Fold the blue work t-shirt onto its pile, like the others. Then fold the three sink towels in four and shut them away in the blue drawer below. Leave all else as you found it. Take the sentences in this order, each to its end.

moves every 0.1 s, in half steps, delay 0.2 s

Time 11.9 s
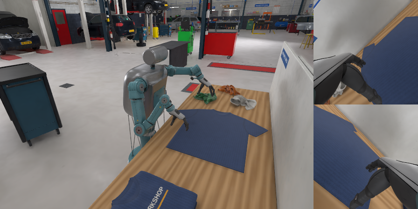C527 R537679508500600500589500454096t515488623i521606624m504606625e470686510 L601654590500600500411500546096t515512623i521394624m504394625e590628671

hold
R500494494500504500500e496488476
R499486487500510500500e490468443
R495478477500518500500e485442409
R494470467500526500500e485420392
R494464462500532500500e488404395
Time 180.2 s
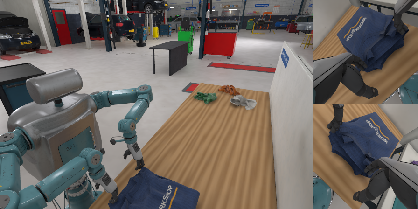C527 R438681379461591517583542464070t515505625i521589626m504590625e390626323 L463677422464591522423458547070t515496624i521411625m504411625e481608492

R497500500
hold
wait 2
R504490499499500496500 L501492499497500497500
R506478497496500493500 L506482497496500493500
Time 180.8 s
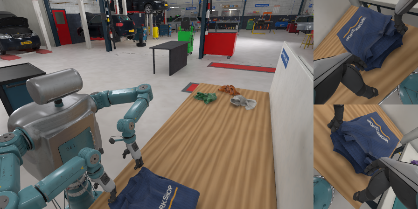C527 R437681380461591517583542464070t515505625i521589626m504590625e390626323 L462677422464591522423458547070t515496624i521411625m504411625e481608492

R509464497495500489500 L509470494492500489500
R513454496493500484500 L511462495490500484500
R514450495493500481500 L511460495490500484500
R513450493493502481500 L510460493490500484500
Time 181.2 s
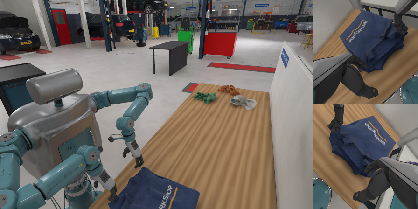C527 R439675379467593514586536463070t515505625i521589626m504590625e390623322 L464673421470594518420465549070t515496624i521411625m504411625e481605494

R511454495493502484500 L510462493492500486500
R510460496493500487500e500472500 L510466493492500486500
R509468497495500489500 L507474496493500490500
R507478499497500491500 L506482497494500494500
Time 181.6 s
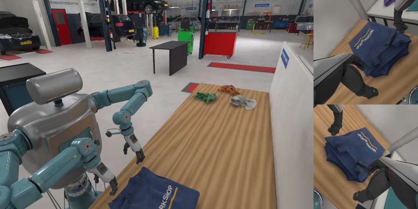C527 R442665377479597509589523461070t515505625i521589626m504590625e389617322 L467665420481597512417477551070t515496624i521411625m504411625e480601496

R504490499499500496500 L503490497497500497500
hold
R500500500
hold
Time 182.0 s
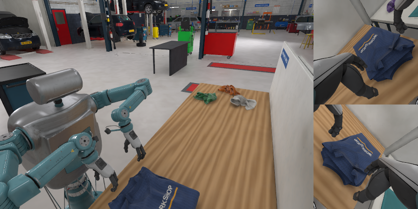C527 R444661377484598507590517460070t515505625i521589626m504590625e389616322 L468661419485598509416483552070t515496624i521411625m504411625e480600496

hold
R514500497503502503500 L510502493500498503500
R530502493507504504500 L523504486500496508500
R547508491513504507500 L534508478498494516500e502508493
R555512488517506509500 L540512472500492520500
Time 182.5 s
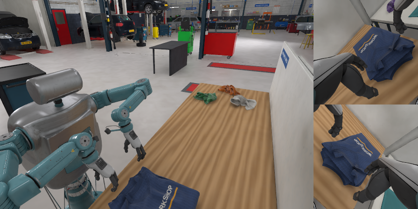C527 R445661377483598509590519460070t515505625i521589626m504590625e390616322 L469661418483598509416481551070t515496624i521411625m504411625e480600496

R555518488518508510500 L539518471500492520500
R551522490518508510500 L536522474498492521500
R544526491518508510500 L534526478498492521500
R538530491515508510500 L531530481498492518500
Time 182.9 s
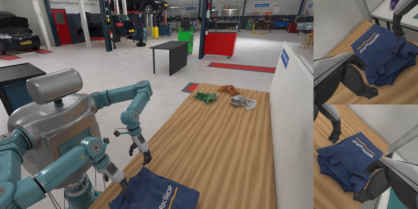C527 R456664375477595521586530459070t515505625i521589626m504590625e394620325 L476664412469595507417469546070t515496624i521411625m504411625e481604493

R531534492514506509500 L524534482498494516500
R527538493510504504500 L521538485498494510500
R521544496504504501500 L516544488500496506500
R514550497 L511548492
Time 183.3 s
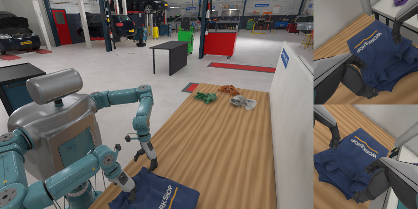C527 R464671374471590533581541459070t515505625i521589626m504590625e397624327 L482671408456590504419459542070t515496624i521411625m504411625e482611490

R510542499500500500500e501516504 L507544496
R506532500e499508501 L506534497
R503518500 L501518499
hold
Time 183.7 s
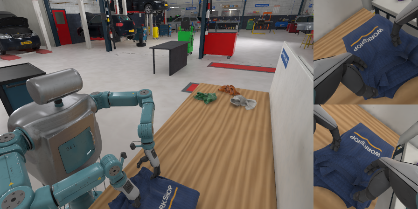C527 R467680373471589534580542458070t515505625i521589626m504590625e398628329 L484680406455589504420457541070t515496624i521411625m504411625e482615487

hold
hold
R494500503 L496500501i500499500
R489500505 L490500504
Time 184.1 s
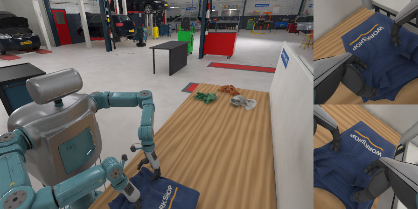C527 R467681373471589534580542458070t515505625i521589626m504590625e398628329 L484682406455589504419457541070t515496624i521411625m504411625e482616487

R481500507 L483500508
R477500508 L480502511e500490511
R474502511 L477502511
R473502512 L476500509500502500500
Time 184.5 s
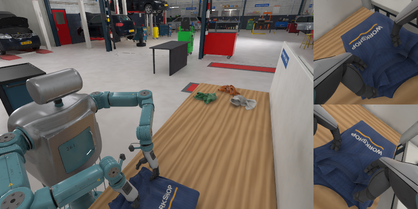C527 R464681375471589534581542458070t515505625i521589626m504590625e396629327 L481682408455589504419458541070t515496624i521410625m504411625e482615489

R476502509 L477500508
R480500508 L481500507
R486500508 L487502507
R489500505 L490502504
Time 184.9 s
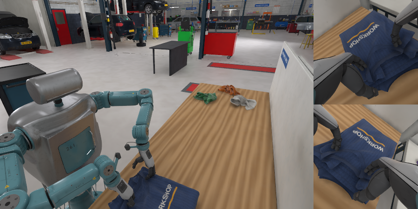C527 R458682377471589534581542458070t515505625i521589626m504590625e394629326 L476682410455589504420458542070t515496624i521410625m504411625e482614491

L494500503499500501500i500501500
R497500500
L500500500500500500500
hold
